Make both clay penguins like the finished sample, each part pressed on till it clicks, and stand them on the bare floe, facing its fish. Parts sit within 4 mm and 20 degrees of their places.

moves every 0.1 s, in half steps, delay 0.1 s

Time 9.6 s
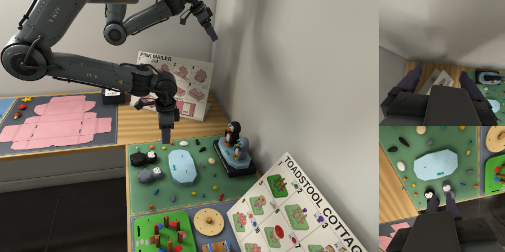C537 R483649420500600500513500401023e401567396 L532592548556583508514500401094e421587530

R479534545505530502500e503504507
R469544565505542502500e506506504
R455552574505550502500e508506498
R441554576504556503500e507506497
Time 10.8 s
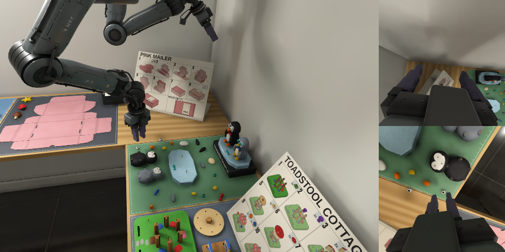C537 R452673451500600500430500428023e405570395 L532592548556583508514500401094e421587531

hold
hold
hold
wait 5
R498522501
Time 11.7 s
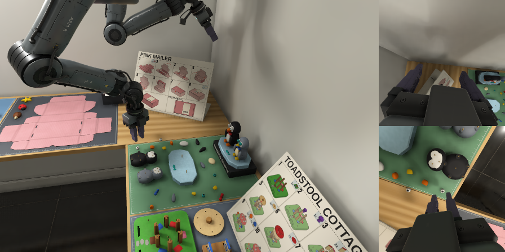C537 R452674451500600500430500429023e405570395 L532592548556583508514500401094e421587530

R498546501
R501558502
R501560502
R500546500
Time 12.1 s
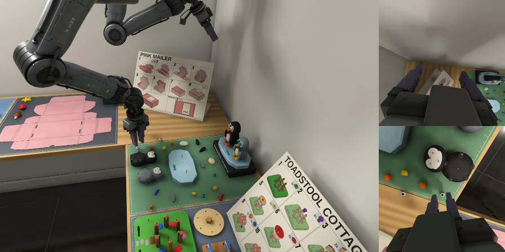C537 R452684451500600500430500429023e407573400 L532592548556583508514500401094e421587531

R500528500
R500514500
R500506500
hold
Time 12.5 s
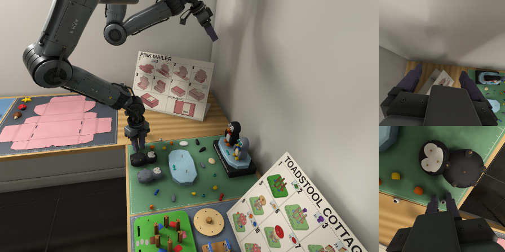C537 R451689451500600500430500429023e409574402 L532592548556583508514500401094e421587531

hold
R500500500500500500477
hold
hold
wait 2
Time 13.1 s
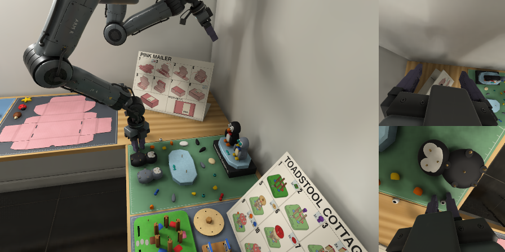C537 R451690451500600500430500429013e409574402 L532592548556583508514500401094e421587530

hold
hold
hold
R500486500
R502470499
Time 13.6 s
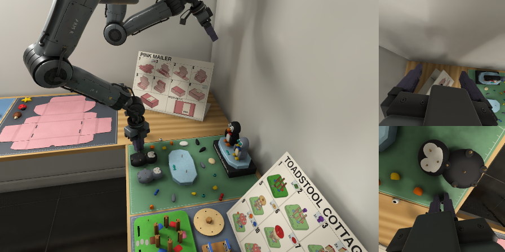C537 R452688451500600500430501429012e408573402 L532592548556583508514500401094e421587530

R503450492498504501500
R514436482500512500500e483482473
R538444458500532500500
R561462436500550500500
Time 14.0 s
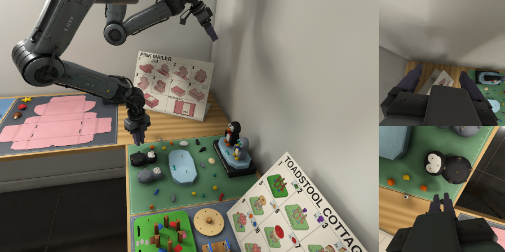C537 R456676446500600500422500438012e404569397 L532592548556583508514500401094e421587530

R562482434500552500500
R554498441500544500500
R539504455500532500500
R526504470499522498500
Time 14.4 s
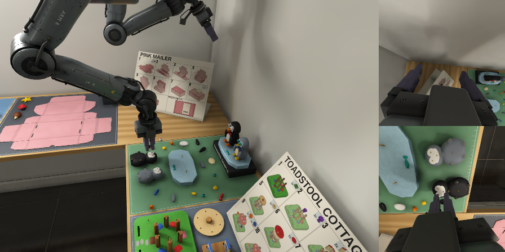C537 R468674434500600501406500467012e401568404 L532592548556583508514500401094e421587530

R513504485497514499500
R506504493
R504502498500502500500
R502502499
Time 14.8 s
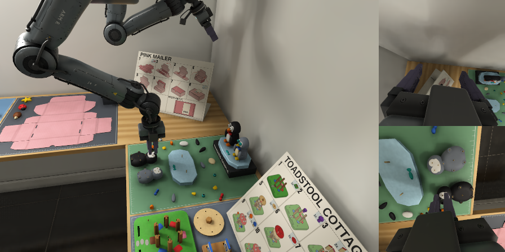C537 R469675432500600500404500473012e401568406 L532592548556583508514500401094e421587530

hold
hold
hold
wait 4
R499512498
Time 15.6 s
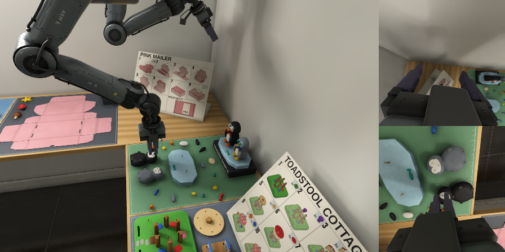C537 R469675432500600500404500474012e401568406 L532592548556583508514500401094e421587530

R499524498
R500520500
R499512498
R499508498
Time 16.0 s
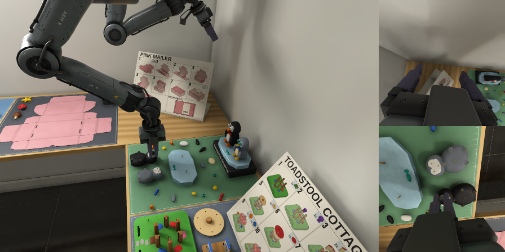C537 R469679431500600500404500474012e402570408 L532592548556583508514500401094e421587530

R500506500
R500506500
R500508500
hold
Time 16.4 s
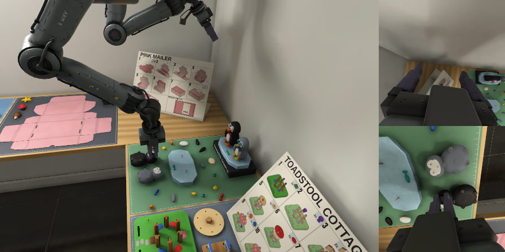C537 R469681431500600500404500474012e403570408 L532592548556583508514500401094e421587530

hold
R500506500
R500508500
R500510500
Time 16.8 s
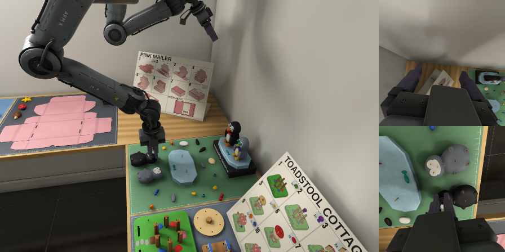C537 R469681431500600500404500474012e403570408 L532592548556583508514500401094e421587530

R500512500
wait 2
R500506500
R500500500500500500510e503502492
R500500500500500500505
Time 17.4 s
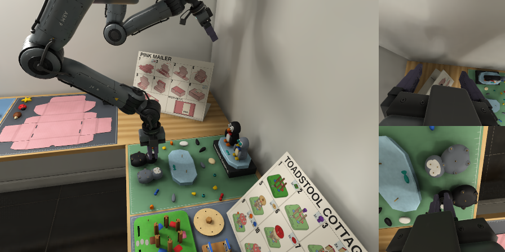C537 R469681431500600500404500474012e403570408 L532593548556583508514500401094e421587530

hold
hold
hold
hold
hold
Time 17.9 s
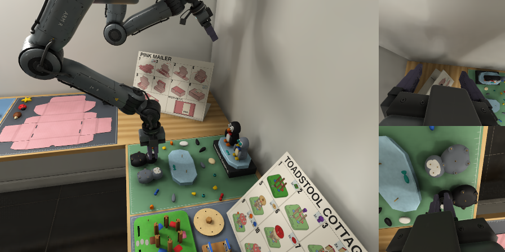C537 R469681431500600500404500474017e403570407 L532592548556583508514500401094e421587530

hold
R500498500
R500486500
R501474506500496500506
R504470536500472500500
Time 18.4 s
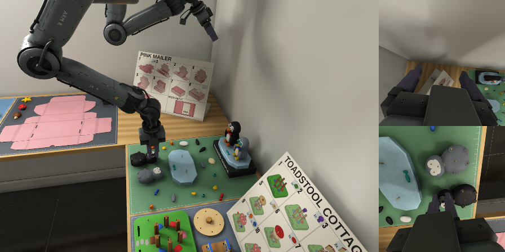C537 R470678432500600500404500472017e402569406 L532592548556583508514500401094e421587530

R508472569500446500500
R511484594500426500500
R510496606500414500500
R508504607500412500500
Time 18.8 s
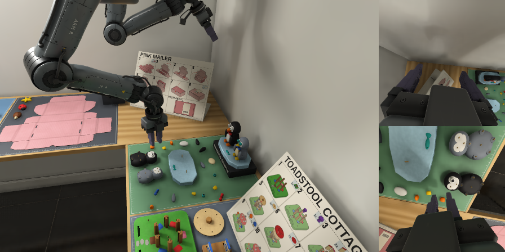C537 R471674451500600500431500428023e416577397 L532592548556583508514500401094e421587531

R507508600500418500500
R507518576500440500500
R503526549501462502500
R498524525501482502500
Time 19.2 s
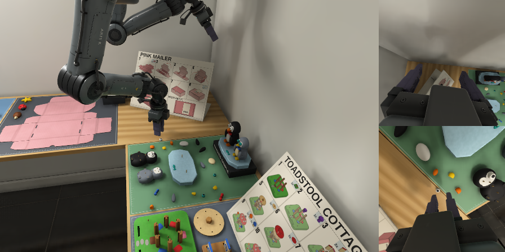C537 R472678468500600499472499404023e431584400 L532592548556583508514500401094e421587531

R500516509503494501500
hold
R500502500500500500500
R500500500
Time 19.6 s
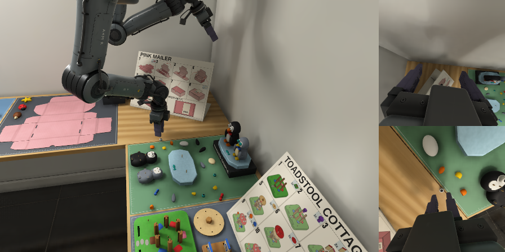C537 R472680469500600500475500403023e431585402 L532592548556583508514500401094e421587530

hold
hold
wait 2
R500522500e505502506
R499544498
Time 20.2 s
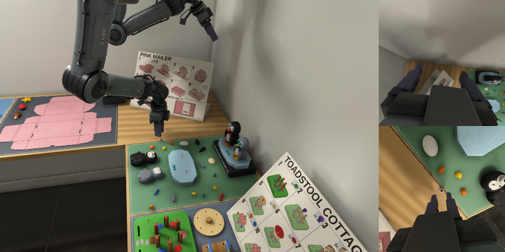C537 R472681469500600500475500403023e432585402 L532592548556583508514500401094e421587530

R500542500
R498528501
R500516500
hold
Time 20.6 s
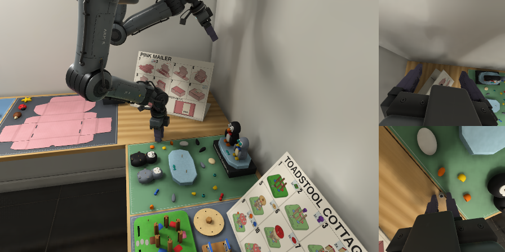C537 R472689469500600500475500403023e432585405 L532592548556583508514500401094e421587531

R500502500
R500500500500500500477
hold
hold
hold
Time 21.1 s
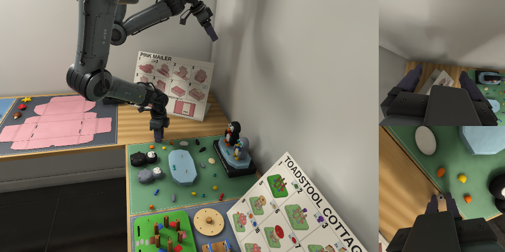C537 R472690468500600500475500403023e432585406 L532592548556583508514500401094e421587530

hold
hold
hold
hold
R500486500
